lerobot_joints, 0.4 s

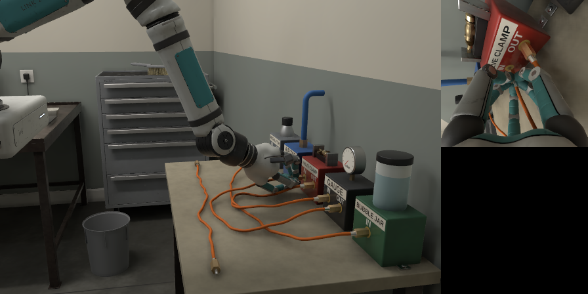R joints 5 54 103 148 40 49, 770 26 44, 83 27 -49, -56 42 -71, 7, tips 0 -12 141, 11 -4 143, 7 8 143, -8 8 142, -11 -5 143. Torso joints 685. Base. Camera 410 -898 384, 18 95 -26, 98 -19 0
{"j1.pos": 4.9, "j2.pos": 54.4, "j3.pos": 102.7, "j4.pos": 148.3, "j5.pos": 40.2, "j6.pos": 48.5, "grip.pos": 4, "thumb_x.pos": 0.0, "thumb_y.pos": -12.1, "thumb_z.pos": 140.7, "index_x.pos": 10.9, "index_y.pos": -3.8, "index_z.pos": 142.8, "middle_x.pos": 7.0, "middle_y.pos": 8.4, "middle_z.pos": 142.6, "ring_x.pos": -7.8, "ring_y.pos": 8.2, "ring_z.pos": 142.5, "little_x.pos": -11.2, "little_y.pos": -4.8, "little_z.pos": 143.0, "t1.pos": 684.6, "forward.pos": 0.0, "left.pos": 0.0, "turn_left.pos": 0.0}

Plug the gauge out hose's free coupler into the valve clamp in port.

{"j1.pos": 4.9, "j2.pos": 55.3, "j3.pos": 100.0, "j4.pos": 147.0, "j5.pos": 38.9, "j6.pos": 50.1, "grip.pos": 15, "thumb_x.pos": 0.0, "thumb_y.pos": 7.9, "thumb_z.pos": 124.9, "index_x.pos": -23.9, "index_y.pos": 8.0, "index_z.pos": 108.7, "middle_x.pos": -14.8, "middle_y.pos": -21.2, "middle_z.pos": 107.8, "ring_x.pos": 15.3, "ring_y.pos": -20.6, "ring_z.pos": 108.4, "little_x.pos": 23.7, "little_y.pos": 8.3, "little_z.pos": 108.0, "t1.pos": 684.5, "forward.pos": -0.1, "left.pos": 0.0, "turn_left.pos": 0.0}
